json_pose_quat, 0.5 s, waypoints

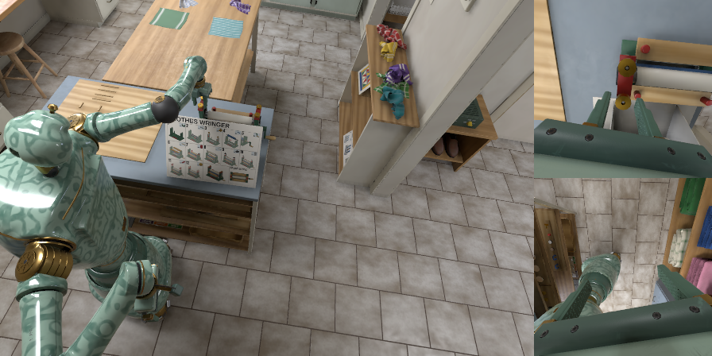R 341 -331 273, 0 0 -100, 0 -100 0, 110. L 460 525 208, -1 1 -100, 93 -37 -1, 40. Base. Camera 561 -538 1219, 14 53 -84, 99 -12 9
{"right": {"position": [0.341, -0.331, 0.273], "rotation": [0.002, 1.000, 0.000, 0.002], "gripper": 0.110}, "left": {"position": [0.460, 0.525, 0.208], "rotation": [0.005, -0.828, -0.561, 0.001], "gripper": 0.040}, "base": [0.000, 0.000, 0.000]}

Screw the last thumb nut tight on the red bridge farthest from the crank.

{"left": {"position": [0.461, 0.525, 0.207], "rotation": [0.003, -0.435, -0.900, 0.000]}}
